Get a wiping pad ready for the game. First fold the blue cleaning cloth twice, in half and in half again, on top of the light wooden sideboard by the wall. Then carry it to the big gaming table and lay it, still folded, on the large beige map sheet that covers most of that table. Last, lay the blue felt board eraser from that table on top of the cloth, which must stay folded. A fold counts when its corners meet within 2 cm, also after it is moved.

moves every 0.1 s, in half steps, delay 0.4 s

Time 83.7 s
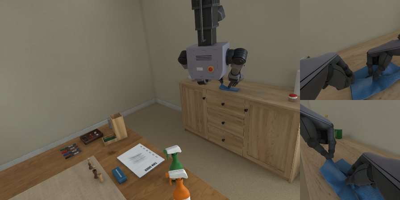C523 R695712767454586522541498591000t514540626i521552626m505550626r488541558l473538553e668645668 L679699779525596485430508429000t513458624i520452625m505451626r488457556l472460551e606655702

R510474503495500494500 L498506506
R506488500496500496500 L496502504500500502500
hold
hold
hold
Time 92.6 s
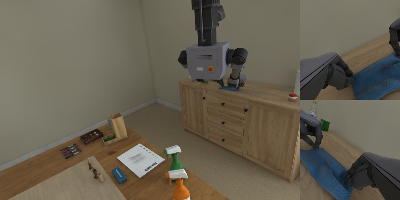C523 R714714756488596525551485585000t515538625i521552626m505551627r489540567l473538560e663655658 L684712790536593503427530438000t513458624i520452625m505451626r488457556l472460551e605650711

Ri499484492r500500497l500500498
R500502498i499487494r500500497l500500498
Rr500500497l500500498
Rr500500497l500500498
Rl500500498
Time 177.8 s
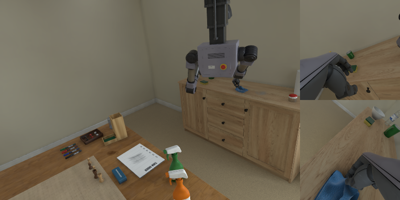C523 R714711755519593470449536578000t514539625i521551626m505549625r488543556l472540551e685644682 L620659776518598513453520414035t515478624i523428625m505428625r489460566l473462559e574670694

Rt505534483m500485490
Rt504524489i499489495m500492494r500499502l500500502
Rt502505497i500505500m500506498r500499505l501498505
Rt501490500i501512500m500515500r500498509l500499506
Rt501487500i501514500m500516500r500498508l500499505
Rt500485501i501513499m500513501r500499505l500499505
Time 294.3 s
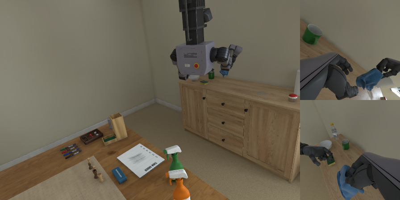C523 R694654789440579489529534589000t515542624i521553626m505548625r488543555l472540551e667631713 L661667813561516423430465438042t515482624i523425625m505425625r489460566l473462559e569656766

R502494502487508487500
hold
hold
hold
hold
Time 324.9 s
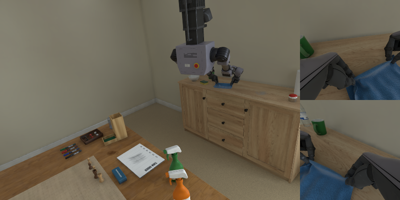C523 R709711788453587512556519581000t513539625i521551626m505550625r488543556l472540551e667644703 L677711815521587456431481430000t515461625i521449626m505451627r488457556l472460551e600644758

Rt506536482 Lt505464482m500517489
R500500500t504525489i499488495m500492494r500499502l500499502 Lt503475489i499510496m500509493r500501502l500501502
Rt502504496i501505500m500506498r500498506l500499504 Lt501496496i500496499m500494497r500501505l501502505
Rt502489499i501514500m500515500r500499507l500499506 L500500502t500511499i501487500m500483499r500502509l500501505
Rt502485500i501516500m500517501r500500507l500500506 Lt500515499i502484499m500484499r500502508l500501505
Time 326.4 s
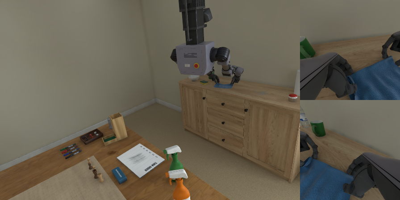C523 R711709789454588514557516581031t515524624i522570625m505570625r489540566l473538559e667643703 L677709817523587457431483430032t515477624i523430625m505429625r489460566l473463559e601643759

R508434449511500489500 L448434500513502491500m500499500
R510438453511500491500 L454440500513502491500
R509452465509500493500 L464452501509500493500
R506466474506500495500 L474466500506500495500
R501482486 L486482501
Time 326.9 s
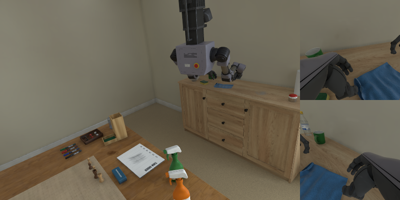C523 R714694781462589523558504581040t515520624i523574625m505574625r489540566l473538559e663653694 L669694819529589466430495428040t515481624i523425625m505426625r489460566l473463559e592653753

hold
hold
hold
R487520513504498502500t500499500i500502500m500502500 L513516487498500496500t500502500i500499500m500499500
R470542526510498505500 L528532474495500492500
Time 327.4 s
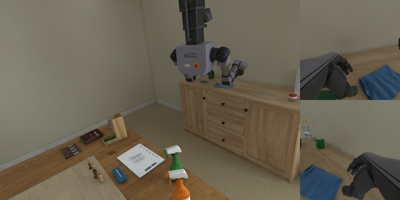C523 R716685774466590528558496581040t515519624i523574625m505574625r489540566l473538559e660659686 L661685819534590472430504429040t515481624i523425625m505425625r489460566l473463559e585659749

R457560533513498509500t500497500i500503500m500503500 L539546461493500489500t500505500i500495500m500495500
R451568536515500509500t500498500i500501500m500501500 L544550455493502487500t500501500i500499500m500499500
R455566534513500509500t500496500i500503500m500503500 L544552455493502485500t500504500i500496500m500496500
R457564533513500507500 L542550459493500485500t500501500i500499500m500499500
R470554526510500505500 L531546470495500492500t500505500i500496500m500495500
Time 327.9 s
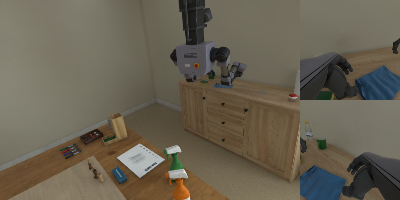C523 R711690778464588532557494582042t515519624i523576625m505576625r489540566l473538559e658660686 L666689816537588469430505429042t515482624i523425625m505425625r489460566l473463559e586660747

R481546514 L522538480496500496500t500507500i501493500m500493500
R489538509 L517534487t500509500i501492500m500492500
R492536505 L513534489t500506500
R496522504 L511536491
L509530493i500499500
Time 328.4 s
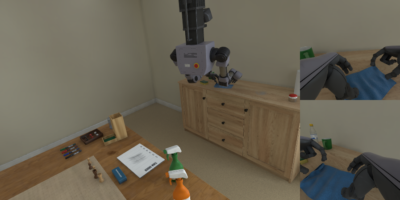C523 R701707786458581540557490581049t515515624i523579625m505579625r489540566l473538559e653661687 L676702805545582464430507429052t515487624i523420626m505419626r489460566l473463559e588661741

L506518497
L502506498
hold
hold
R500502500
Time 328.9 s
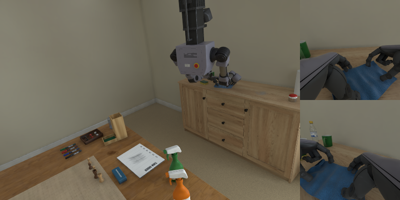C523 R700713787458581540557489581050t515515624i523579625m505579625r489540566l473538559e654660689 L679711803546581464430508429066t515494624i524413626m505413626r489460566l473463559e590660741

hold
hold
R500502500
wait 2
R500502500
hold
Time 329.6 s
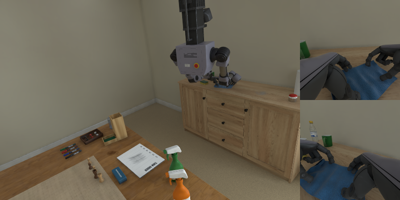C523 R699713787458581540557489581050t515515624i523579625m505579625r489540566l473538559e654660689 L679711803546581464430508429066t515494624i524413626m505413626r489460566l473463559e590660741

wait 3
R500502500
hold
R500502500
hold
R500502500
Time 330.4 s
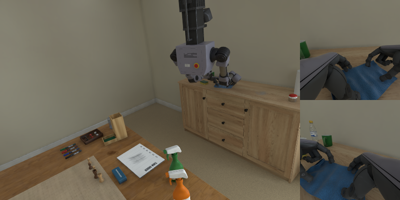C523 R699713787458581540557489581050t515515624i523579625m505579625r489540566l473538559e654660689 L679711803546581464430508429066t515494624i524413626m505413626r489460566l473463559e590660741

hold
R500502500
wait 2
L490508505500500498500
L481514512
R498504500 L475512516
L476504518
R500502500t498500501 L476502518
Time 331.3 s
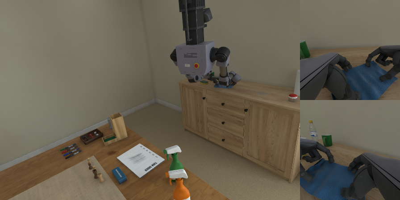C523 R700714787458581540557490581050t516514624i523579625m505579625r489540566l473538559e654660689 L679711803546581464430508429066t515494624i524413626m505413626r489460566l473463559e590660741

L474502518502500500500
L476500518
R498502498 L477500516
L476498518
Rt498500499 L476500518
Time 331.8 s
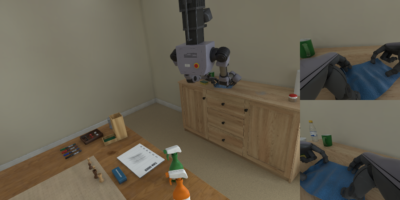C523 R700714787458581540557490581050t516514625i523579625m505579625r489540566l473538559e654660689 L673713807546581464430508429066t515494624i524413626m505413626r489460566l473463559e586661744

Rt498500499 L478500518
L476496518
Rt497499500 L481480516
L481466514
L487458511
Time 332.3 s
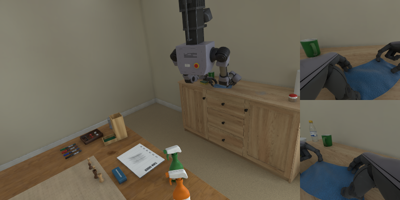C523 R700714787458581540557490581049t516515625i523579625m505579625r489540566l473538559e654660689 L667713812547581465430509429066t515494624i524413626m505413626r489460566l473463559e582662747

L489460509
L494474505
hold
hold
hold
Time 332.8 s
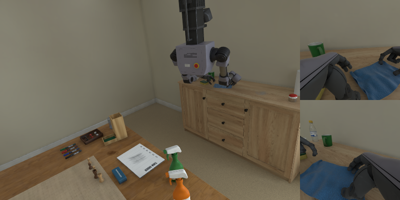C523 R700714787458581540557490581050t515515625i523579625m505579625r489540566l473538559e654660689 L662706816547581465430509429067t515494624i524413626m505413626r489460566l473463559e578663749

Rt498499499 L506502480502498496500t500498500i500501500m500502500
L511506459507496493500t500494500i500505500m500505500
L514512447507496493500t500491500i499508500m500509500
L514512451509498493500t500489500i499510500m500510500
L509512461509498491500t500489500i499511500m500511500
Rt499499501 L505516468509498491500t500490500i499511500m500511500
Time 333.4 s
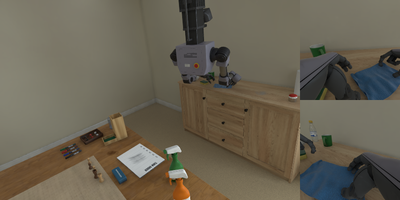C523 R700714787458581540557490581050t514514624i523579625m505579625r489540566l473538559e654660689 L662703815547581466431510429066t515494624i524413626m505413626r489460566l473463559e577663747

L502520474509500493500t500490500i499511500m500511500
R500502500 L502520480509500493500t500490500i499506500m500506500
L499520484507500491500t500497500i499506500m500506500
L497520484507500493500t500497500
L497514490504500496500t501500500i500502500m500502500
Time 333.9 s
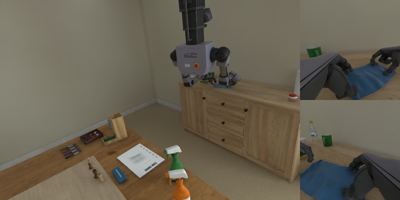C523 R700714787458581540557490581050t515515624i523579625m505579625r489540566l473538559e654660689 L665707804554579473434521428037t515480624i523427626m505428626r489460566l473463559e576668734

L500504498502500498500t500498499i500501499m500501499r500500499l500500499
Lt500498500r500500501l500500501
Lr500500501
Ll500500501
hold
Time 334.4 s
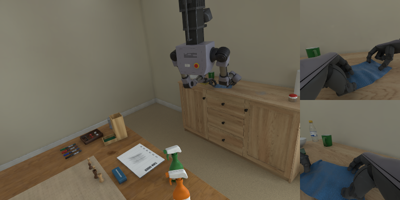C523 R700714787458581540557490581050t515515625i523579625m505579625r489540566l473538559e654660689 L665711800559578478435530430020t515472624i522436626m505437626r489460566l473463559e574669729

Li500500501r500500499
L500504500
L500510500
L500512500
L500510500
L500506500
L500506500
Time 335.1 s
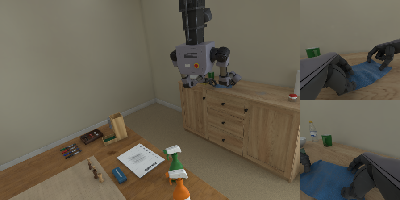C523 R700714787458581540557490581050t515514625i523579625m505579625r489540566l473538559e654660689 L665712800559578479435530430018t515470624i522436626m505437625r489460566l473463560e574669729

L500504500
Rt498500499 L500502498
hold
Lt498501500
hold
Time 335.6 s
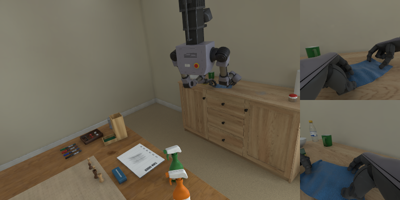C523 R700714787458581540557490581050t515514625i523579625m505579625r489540566l473538559e654660689 L665714800559577479435530430017t516469624i522437626m505437625r489460566l473463560e574669730

Lt498502500
hold
Rt499500501
hold
Lt498502501
L500502500
L502502502t498502501
L503502506
L503502508t497502500
L503502508
L503502506
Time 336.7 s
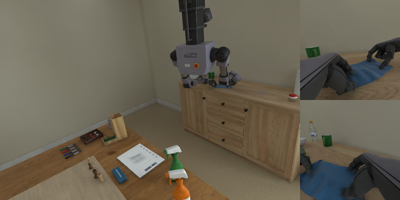C523 R700714787458581540557490581050t515515625i523579625m505579625r489540566l473538559e654660689 L666713800559577479435530430018t515470625i522437626m505437625r489460566l473463560e574669730

L503502508
L503504508t498500500
L503502508
hold
hold
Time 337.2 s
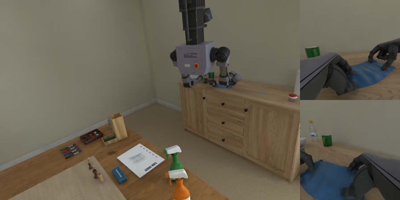C523 R700714787458581540557490581050t515515625i523579625m505579625r489540566l473538559e654660689 L667713802559577478435530430019t515471625i522437626m505437625r489460566l473463560e575668732

hold
Lt499500500
Rt498499499 L496502496
L493502493
L493502491t500500499
L495502494
L498500496t500502500
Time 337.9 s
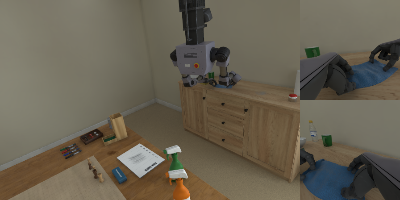C523 R700714787458581540557490581050t515515625i523579625m505579625r489540566l473538559e654660689 L667713804559577478435530430018t514470625i522437626m505437625r489460566l473463560e576668734

hold
Rt499500501
Lt501501501
hold
L498492500
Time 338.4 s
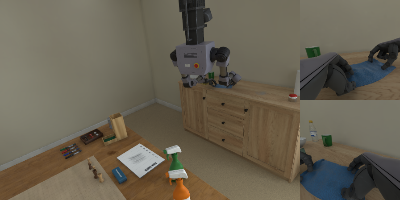C523 R700714787458581540557490581050t515514624i523579625m505579625r489540566l473538559e654660689 L666713802559578479435530430017t514469624i522437626m505437625r489460566l473463560e575669732

L496476502
L488470505500498500500
L475476510498496500500t500499500
L467486515498494502500
L464490517498494502500
R498502500 L473494512
L486498505500498500500
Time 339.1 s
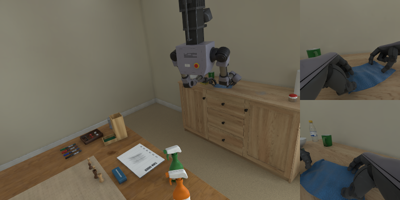C523 R700714787458581540557490581050t515514625i523579625m505579625r489540566l473538559e654660689 L665709803560578479436530430019t515470625i522437626m505437625r489460566l473463560e574669731

Rt498500499
hold
hold
L513508491500496500500
Rt499499500 L525518484500494502500
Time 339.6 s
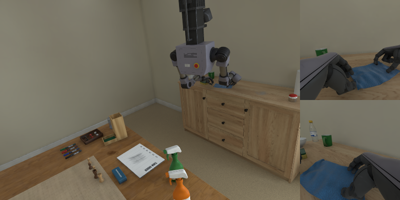C523 R700714787458581540557490581050t515515625i523579625m505579625r489540566l473538559e654660689 L658707806560578480438529427018t515470625i522437626m505437625r489460566l473463560e569670731

L529520484500494502500
L522516496500496500500
Rt499499501 L516514505
L511512511500498500500
L509508511
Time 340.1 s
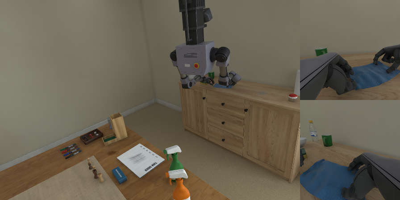C523 R700714787458581540557490581050t515515624i523579625m505579625r489540566l473538559e654660689 L661709804560578482440528425018t515469625i522437626m505437625r489460566l473463560e571670729

R498504500 L507504511
L505504510
R498502500 L505504510
L507502511
L507502509
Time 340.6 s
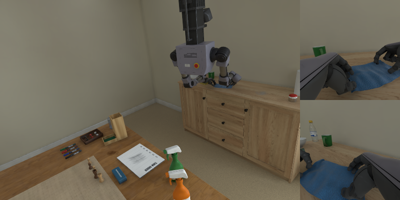C523 R700714787458581540557490581050t515515625i523579625m505579625r489540566l473538559e654660689 L665712805560578483442528424018t515469625i522437626m505437625r489460566l473463560e575669730

hold
hold
hold
hold
Rt499499499 L500502500
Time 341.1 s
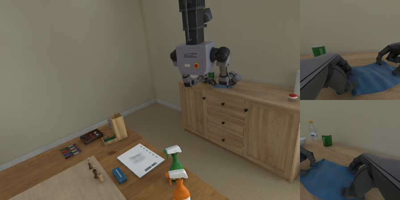C523 R700714787458581540557490581050t515515625i523579625m505579625r489540566l473538559e654660689 L667713808560578483442528424018t515470625i522437626m505437625r489460566l473463560e577667734

hold
L500502500
L498502500
L498504500
hold
Rt499499501 L500502500
R500502500
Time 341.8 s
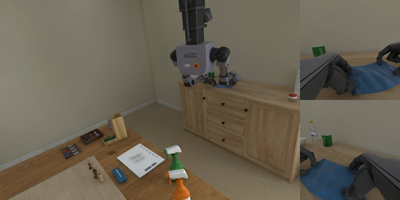C523 R700714787458581540557490581050t515515624i523579625m505579625r489540566l473538559e654660689 L667713808560578483442528424018t515469625i522437626m505437625r489460566l473463560e577667734

L500502500
R498504500 Lt499501500
hold
Lt498502499
R498502500 L500502500
L502502500498502502500t498501500
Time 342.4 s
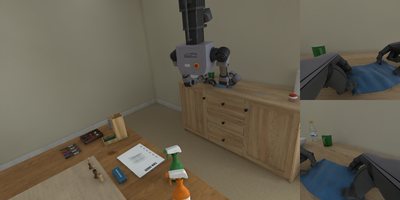C523 R700714787458581540557490581050t515514625i523579625m505579625r489540566l473538559e654660689 L667713808560578483442528424017t516469624i522437626m505437625r489460566l473463560e577667734

L504502500494502505500t498504500i500498499m500498500
R498502500 L504502504491500507500i500498500
L504502504491500507500t499507500i500496500m500496500
L504502504494500505500
Rt499499499 L504502504494500503500t499508501i500496500m500496501
L504502504496500504500t499508501i500496500m500496501
L504502504496500504500t499508501i500496500m500496500
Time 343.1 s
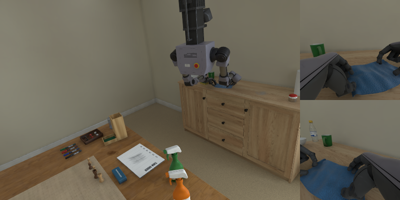C523 R700714787458581540557490581050t515514625i523579625m505579625r489540566l473538559e654660689 L668714809557579479440522423021t515471624i522435625m505435625r489460566l473463560e579666736

L504502502t499509501i500496500m500496500
L504504502498500502500t499507500
L504504502498500504500t499509500i500496500m500496500
R500504498t499500501 L504504502t499507500
L504502502498500502500t499509500i500496500m500495500
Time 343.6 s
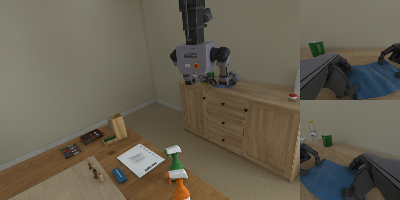C523 R700714787458581540557490581050t515514624i523579625m505579625r489540566l473538559e654660689 L669713810554580475440516422034t515479624i523429625m505430625r489460566l473463560e581665739

R498502498 L502502502t499507500m500497500
L502504502498500502500t499509500i500495500m500495500
L502502504498500502500t499506500i500497500m500497500
L504502504t498509500i500495500m500495500
R498504500 L504502502498500500500t498506500i500497500m500497500
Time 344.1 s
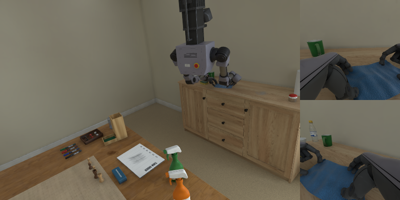C523 R700714787458581540557490581050t515514625i523579625m505579625r489540566l473538559e654660689 L670714812552581473439513422047t515486624i523424626m505424625r489460566l473463560e583663741

L502502502t498507499i500495500m500495500
L502504502500500502500
R498502498 L502502504500500502500t499507499i500495500m500495500
L502502504i500496500m500496500
L502502504500500500500t498507500i500495500m500495500
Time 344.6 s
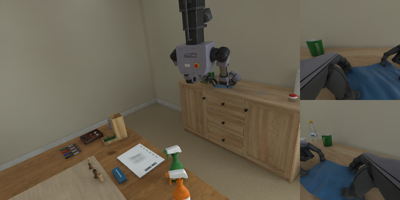C523 R700714787458581540557490581050t515514625i523579625m505579625r489540566l473538559e654660689 L671713813552581471439511421060t515493624i524418626m505418625r489460566l473463560e584662743

R498504500 L504502504m500496500
Rt498500499 L504502504498500502500t498507500i500495500m500495500
R498502500 L502502502m500496500
L502502502t499506500i500495500m500495500
L502502504m500496500
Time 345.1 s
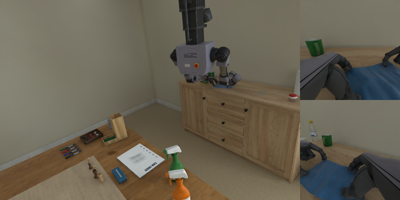C523 R700714787458581540557490581050t515515625i523579625m505579625r489540566l473538559e654660689 L672714814551581471439510421073t515499624i524411626m505411625r489460566l473463560e585661745

L504502504t499505499i500496500m500495500
L504502504500500500500t499504499i500496500m500496500
L504502502t499504499i500496500m500496500
Rt499500501 L502502502i500497500m500497500
L500502500500500500500
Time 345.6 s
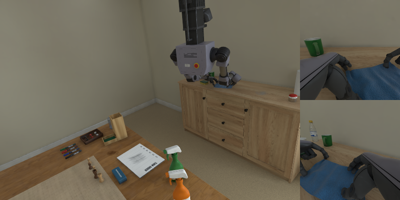C523 R700714787458581540557490581050t515514624i523579625m505579625r489540566l473538559e654660689 L673714815550581470439508421087t515507624i525405626m505405625r489460566l473463560e587659747

Lt499500500
Lt499499501
hold
Lt499498501
R498504498
L498492500t499498501
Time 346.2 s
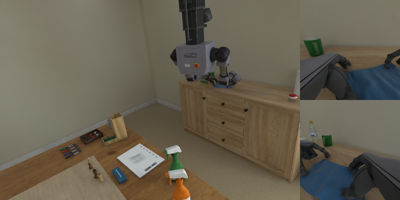C523 R700714787458581540557490581050t515514625i523579625m505579625r489540566l473538559e654660689 L673714816550581469439508421096t515510623i525400626m505400625r489460566l473463560e588658748

Rt499500500 L498478500t499497501
R498502500 L492466501500502500500t500496500i500502500m500502500
L480464502498506504500t501499500i500501500m500501500l500500499
Rt499499499 L463468505496510506500
L455470506494512505500t500498500i500503500m500503500
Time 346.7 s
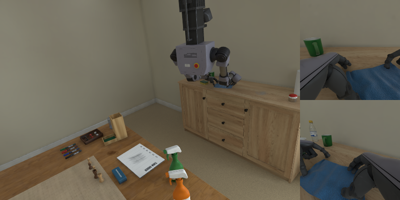C523 R700714787458581540557490581049t515515625i523579625m505579625r489540566l473538559e654660689 L673713816550581469439508421094t515509624i525400626m505400625r489460566l473463560e587659748

L455474506494512505500i500504500m500505500
L459478505496510506500
R500502500 L472484504498508504500t500498500i500502500
L488492501498504502500t500499500i500499500
Li500499500r500500499
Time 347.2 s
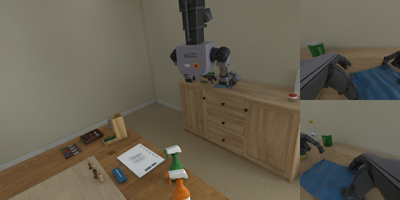C523 R700714787458581540557490581049t515515624i523579625m505579625r489540566l473538559e654660689 L666705817545582464434503425089t515506625i525402626m505401625r489460566l473463559e583661749

Rt499499501 L500500500t500498500i500501500r500500501
Lt501500500i500500499r500499500
Lt501500500i500500499m500501500r500500499
L502502496500502498500t500500499i500500499m500502500r500501500
Rt499499500 L516508481507508493500t499496500i500504501m500504500r500501501
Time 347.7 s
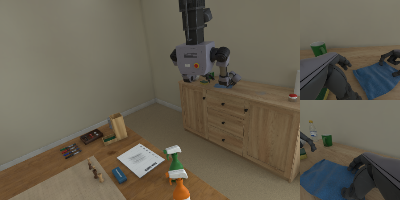C523 R700714787458581540557490581050t515515624i523579625m505579625r489540566l473538559e654660689 L660701817541582460430500429081t515502625i525405626m505406625r489460566l473463559e579661751

L531514462511512487500i499506501m500505500r500500501
L540518449513516483500t500494500i499507500m500505500
L542518449514518481500i500504500m500505500
L536518457511516483500t500496500i500504500m500505500
Rt499498500 L527520466509510487500t500496500i500504500
L520524476505506492500t500499500i500501500m500501500
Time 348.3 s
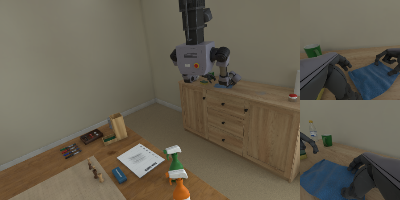C523 R700714787458581540557490581050t515515625i523579625m505579625r489540566l473538559e654660689 L665703812543582462426508433074t515499625i524409626m505410625r489460566l473463559e580662749

L513524485t500499500i500501500r500500499
L509522493t500498500i500501500m500501500r500499500
Rt498498500 L507524493t500499500i500501500r500500499
L502516494t500499500
Lr500501500
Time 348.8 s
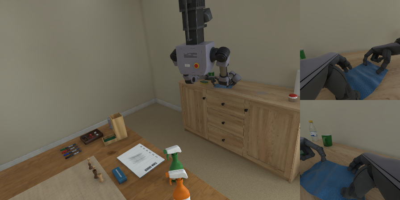C523 R700714787458581540557490581049t516515624i523579625m505579625r489540566l473538559e654660689 L673709803549579463421522443063t515493624i524415625m505415625r489460566l473463559e582663744

Lt500498500m500499500r500500501
hold
Lt500499500
hold
L500502500
hold
L500502500
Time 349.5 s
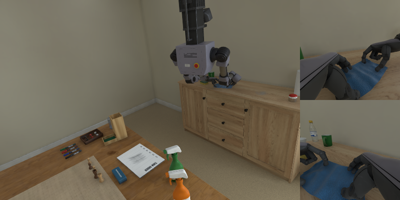C523 R700714787458581540557490581050t515514624i523579625m505579625r489540566l473538559e654660689 L674712802549579463421522443060t515491624i524415625m505415625r489460566l473463559e583662744

L500504498
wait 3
Lt499500500
L502502494
L507502493t498500500
L509502491
L509504491
L509504489
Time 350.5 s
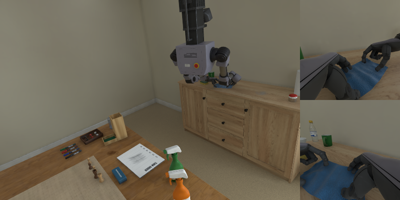C523 R700714787458581540557490581050t515514624i523579625m505579625r489540566l473538559e654660689 L674713802548579463421522443061t516491624i524415625m505415625r489460566l473463559e583662744

L509502489
L509502489t499500500
L509502491
Rt498499500 L507502493
hold
